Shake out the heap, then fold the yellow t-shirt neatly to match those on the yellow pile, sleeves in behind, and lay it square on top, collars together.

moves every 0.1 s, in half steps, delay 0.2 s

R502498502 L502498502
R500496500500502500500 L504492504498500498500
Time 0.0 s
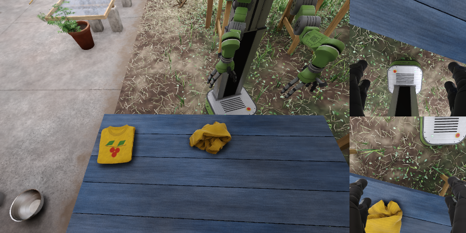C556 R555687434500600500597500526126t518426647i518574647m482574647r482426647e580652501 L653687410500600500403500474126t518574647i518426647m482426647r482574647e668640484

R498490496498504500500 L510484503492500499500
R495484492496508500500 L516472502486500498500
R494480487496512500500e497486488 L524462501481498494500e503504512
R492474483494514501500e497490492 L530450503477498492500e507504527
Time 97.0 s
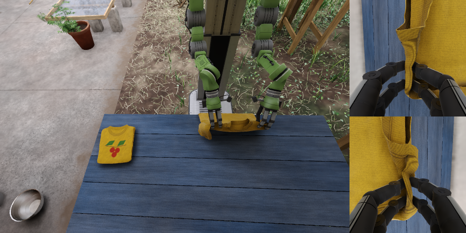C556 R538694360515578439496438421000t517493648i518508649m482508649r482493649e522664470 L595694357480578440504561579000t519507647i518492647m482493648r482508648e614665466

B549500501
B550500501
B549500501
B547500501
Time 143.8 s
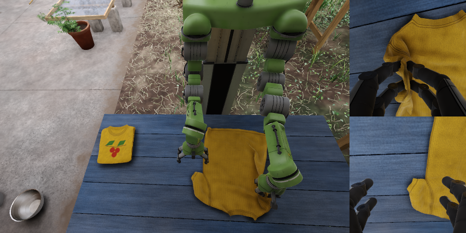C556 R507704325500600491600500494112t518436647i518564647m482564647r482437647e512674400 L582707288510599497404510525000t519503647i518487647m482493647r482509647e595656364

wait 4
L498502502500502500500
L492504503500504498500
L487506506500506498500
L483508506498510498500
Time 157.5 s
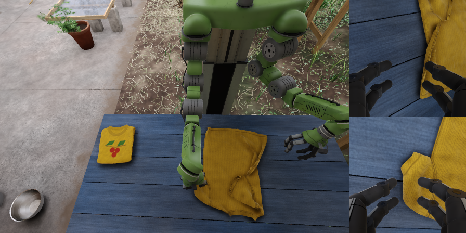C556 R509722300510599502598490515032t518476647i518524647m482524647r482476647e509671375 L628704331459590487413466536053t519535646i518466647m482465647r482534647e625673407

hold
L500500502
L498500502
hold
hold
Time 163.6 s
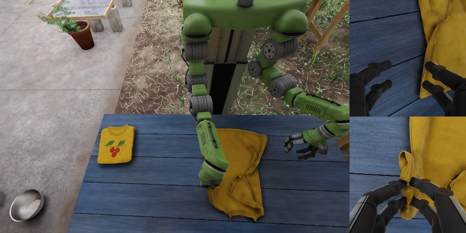C556 R526712299500600500600500502000t518493647i518509648m482508648r482492648e520665374 L628704331460591487413466536053t519535646i518466647m482465647r482534647e625673407

R528484499498508504500
R530486499498508504500
R530488499500510504500
R532494498500510504500
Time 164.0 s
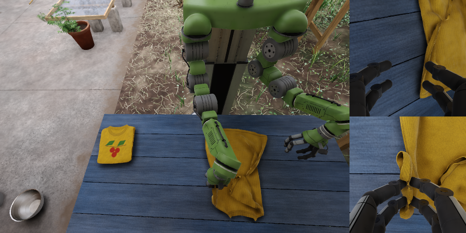C556 R533709298496600500600504496000t518493647i518509648m482508648r482492648e524661373 L628704331460591487413466536053t519535646i518466647m482465647r482534647e625673407

R534498498498510504500
R534500498501510506500
R530496499500510504500
R528498501498510504500
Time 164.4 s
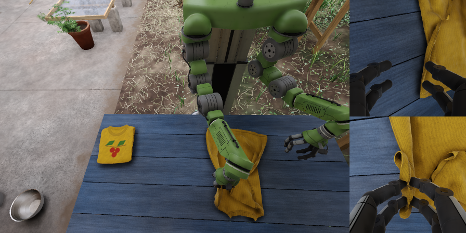C556 R540709297492600501599508488000t518493647i518509648m482508648r482492648e529658371 L628704331460591487413466536053t519535646i518466647m482465647r482534647e625673407

R522498502498508504500
R516498500500504502500
R508498501500504500500
R502500502500502500500
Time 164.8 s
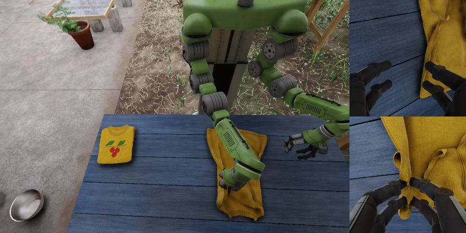C556 R545708296490599502598510483000t518493647i518509648m482508648r482492648e533656370 L628704331459591487413466536053t519535646i518466647m482465647r482534647e625673407

hold
hold
hold
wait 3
R496498502
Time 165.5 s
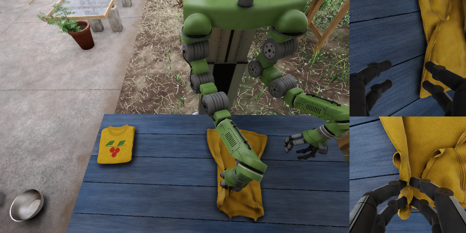C556 R546709296490599502598510482000t518493647i518509648m482508648r482492648e533655370 L628704331459591487413466536053t519535646i518466647m482465647r482534647e625673407

hold
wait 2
R502500502
R508502501498502500500
R514504500498504502500
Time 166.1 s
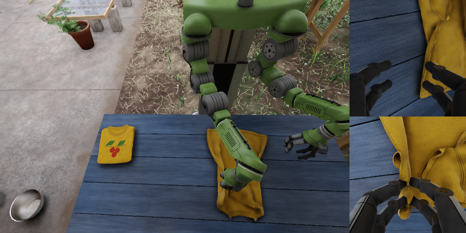C556 R546709296490599502598510482000t518493647i518509648m482508648r482492648e533655369 L628704331459591487413466536053t519535646i518466647m482465647r482534647e625673407

R518508502496506502500
R522510500496506502500e514512498
R524512499496506502500
R524510499496508502500
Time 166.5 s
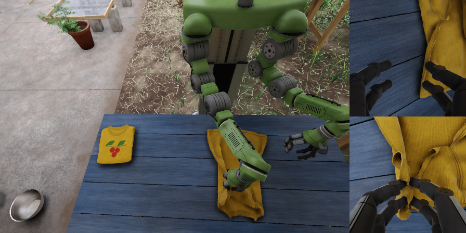C556 R550711296488599501597512478000t518493647i518509648m482508648r482492648e536657369 L628704331459590487413466536053t519535646i518466647m482465647r482534647e625674407

R526510499496508500500
R524514499496506500500
R522516502496506500500
R520516500496506500500
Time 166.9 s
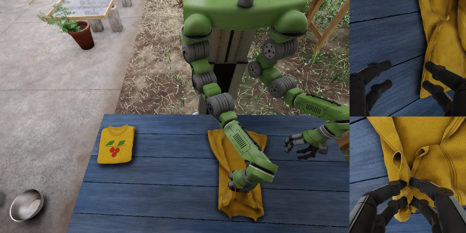C556 R556714295487599499595512473000t518493647i518509648m482508648r482492648e539657369 L628704331459591487413466536053t519535646i518466647m482465647r482534647e625674407

R520518500496506500500
R520518500496506500500
R522518500496506500500
R518520500496506500500
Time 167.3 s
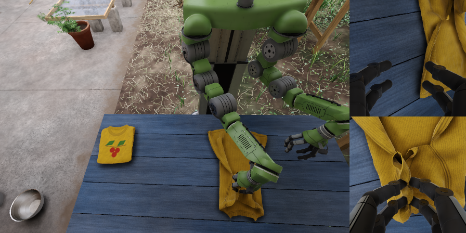C556 R561718294486599497594512468000t518493647i518509648m482508648r482492648e542658368 L628704331459591487413466536053t519535646i518466647m482465647r482534647e625674407

R516522502496506500500
R514520502
R510518503498504500500
R506512501
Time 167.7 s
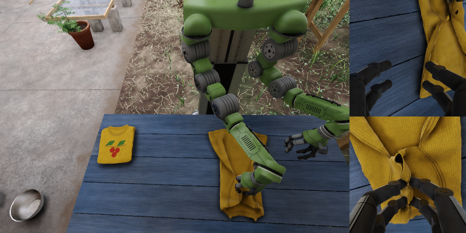C556 R565723294485599496593512464000t518493647i518509648m482508648r482492648e545659368 L628704331459591487413466536053t519535646i518466647m482465647r482534647e625674407

R504508502498502500500
hold
hold
hold
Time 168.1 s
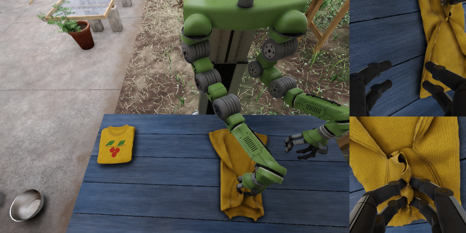C556 R567725293485599495592512462000t518493647i518509648m482508648r482492648e546659368 L628704331459591487413466536053t519535646i518466647m482465647r482534647e625674407

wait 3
R500498504r500538473
R500498504498500498500t500517489i500471482m500472482r500526482
R500498502t500492498i500501496m500501496r500498496
R500500502498500498500t500477500i500525499m500525499r500474499
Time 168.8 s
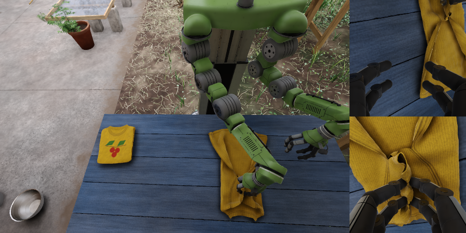C556 R567725293485599494592512462000t518493647i518509648m482508648r482492647e546659368 L628704331459591487413466536053t519535646i518466647m482465647r482534647e625674407

R502498502t500470500i500531500m500531500r500469500
R502500504498500498500t500474501i500530501m500531501r500469501
R502498504t500488500i500514500m500515500r500485500
R500498504498500498500m500504500r500496500
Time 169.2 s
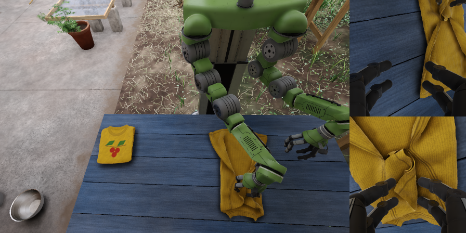C556 R568725293486599493592510462052t518465647i518534647m482534647r482466647e546660369 L628704331459591487413466536053t519535646i518466647m482465647r482534647e625674407

R500498502
R500498504498500498500
R502498504r500501500
R502498504498498498500
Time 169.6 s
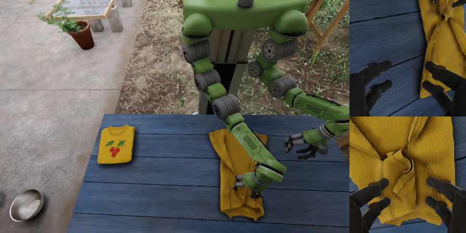C556 R568725293487599492592509462060t518462647i518538647m482538647r482462647e545661369 L628704331459591487413466536053t519535646i518466647m482465647r482534647e625674407

R502498502
R500498502498500498500
R502496502498500498500
R506496503496500498500
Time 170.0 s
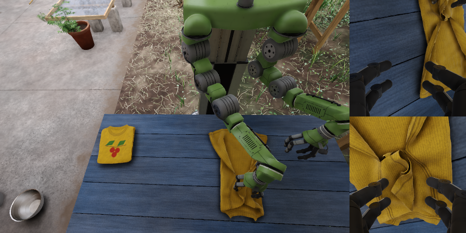C556 R569725293488599490593507463060t518462647i518538647m482538647r482462647e545662370 L628704331459591487413466536053t519535646i518466647m482465647r482534647e625674407

R512494503496498496500
R517494504495498494500
R520492502493498493500
R522490502491496493500
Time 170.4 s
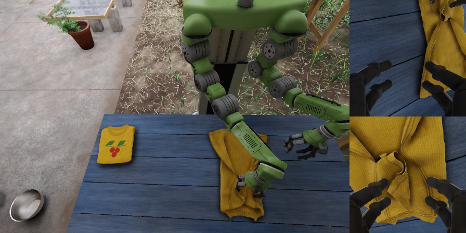C556 R572724293491599487593504463060t518462647i518538647m482538647r482462647e546664372 L628704331459591487413466536053t519535646i518466647m482465647r482534647e625674407

R523488504493496493500
R519488504493498495500
R513480505495498494500
R505474508498496496500
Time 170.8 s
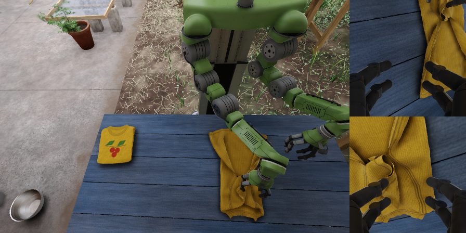C556 R578722293496598481594497466060t518462647i518538647m482538647r482462647e547666374 L628704331459591487413466536053t519535646i518466647m482465647r482534647e625674407

R503470508498496498500
R501472508498496498500
R501474506
R501478506498498498500
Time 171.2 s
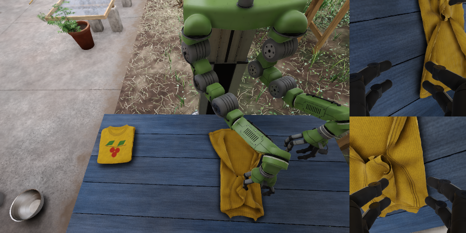C556 R579717294499598479595495468060t518462647i518538647m482538647r482462647e546666376 L628704331459591487413466536053t519535646i518466647m482465647r482534647e625674407

R501482506498498498500
R500488504
hold
hold
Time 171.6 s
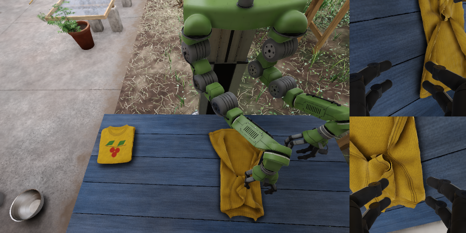C556 R580713294500598478595493470060t518462647i518538647m482538647r482462647e546665376 L628704331459591487413466536053t519535646i518466647m482465647r482534647e625674407

hold
hold
R491496507500498500500t500495500i500505500m500506500r500495500
R485492514502496500500t500489500i500511500m500511500r500489500
R480490520502492500500t500485500i500516500m500516500r500484500
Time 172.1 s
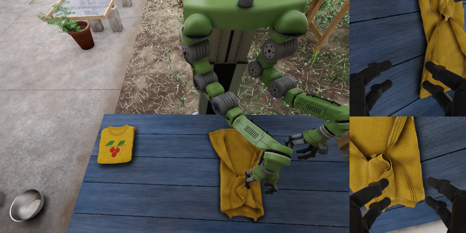C556 R579713295500598478595494470061t518461647i518539647m482538647r482462647e546666377 L628704331459591487413466536053t519535646i518466647m482465647r482534647e625674407

R472488523504490502500i500512500
R467486528506490501500
R465484532506488501500
R463484532506488501500
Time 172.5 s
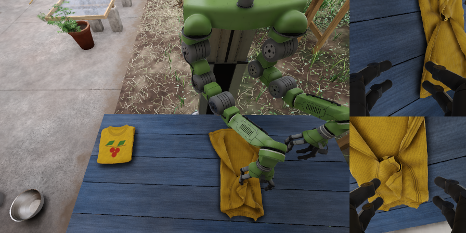C556 R574710299501598481597495476090t518447647i518553647m482553647r482447647e542668380 L628704331459591487413466536053t519535646i518466647m482465647r482534647e625674407

R461484532506488501500
R461484532506486501500
R463484532506486503500
R463482532506488503500
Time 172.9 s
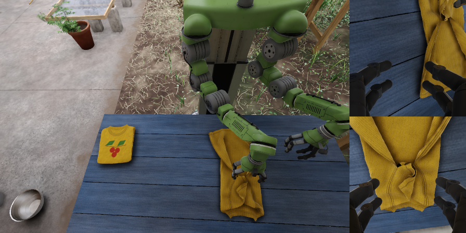C556 R566707306502599485599496486091t518446647i518554647m482554647r482446647e537669384 L628704331459590487413466536053t519535646i518466647m482465647r482534647e625674407

R461484532506488501500
R461484532506488501500
R463484532506488503500
R463484532506488503500
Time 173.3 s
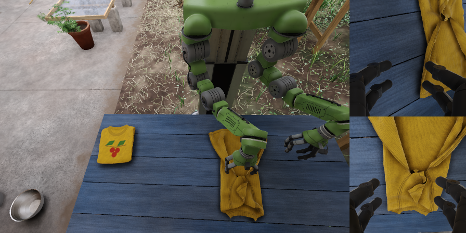C556 R558704313502599489600498496091t518446647i518554647m482554647r482446647e533668389 L628704331459590487413466536053t519535646i518466647m482465647r482534647e625674407

R463484532506486501500e480480520
R467486530506488501500
R471488527504490502500
R478492521504492502500
